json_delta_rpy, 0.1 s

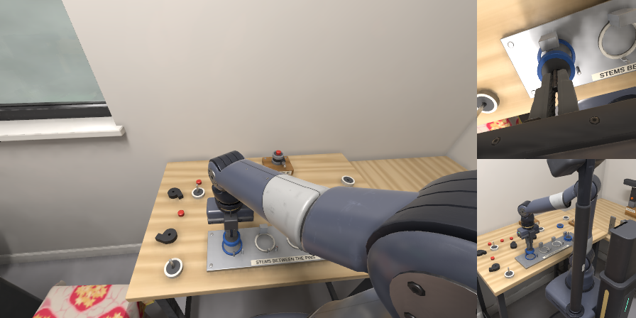R 328 139 92, 0 0 -100, -1 -100 0, 7. Base. Camera 26 146 584, 78 -7 -62, -9 -100 0

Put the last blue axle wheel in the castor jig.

{"arm": {"position": {"x": 0.6, "y": -0.1, "z": -9.3}, "grip": 0.00}}
